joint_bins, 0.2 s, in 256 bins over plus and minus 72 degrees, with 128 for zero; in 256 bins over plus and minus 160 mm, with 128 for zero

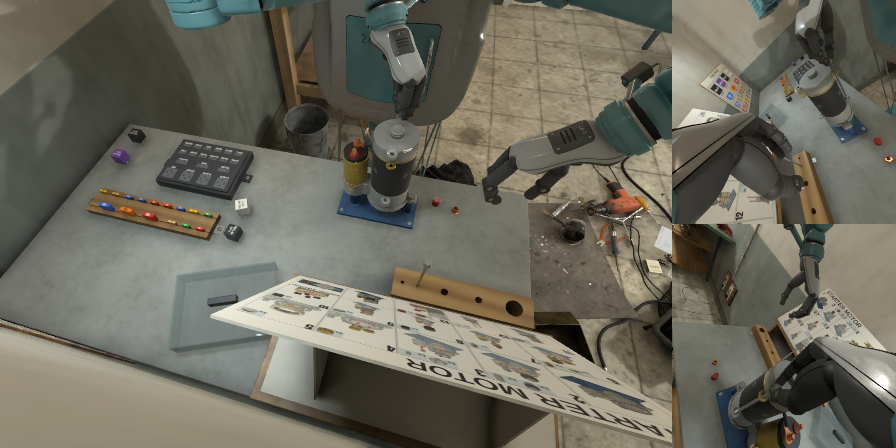R joints 107 11 -85 131 61 -88 88, 341 58 252, 5 4 -100, 84 54 6, 0, tips 14 37 124, 17 56 125, 7 45 62. L joints 105 60 -87 95 119 -71 -43, 496 249 262, 0 0 -100, -24 97 0, 36, tips 15 -21 124, 24 -72 125, 6 -72 125. Torso joints 290. Base. Camera 847 83 668, -49 -16 -85, -26 97 -4

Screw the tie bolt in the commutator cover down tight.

129 121 128 125 130 115 146 0 128 128 128 128 128 128 128 128 128 128 128 128 128 128 128 128 97 128 128 128 128 128 128 128 128 128 128 128 128 128
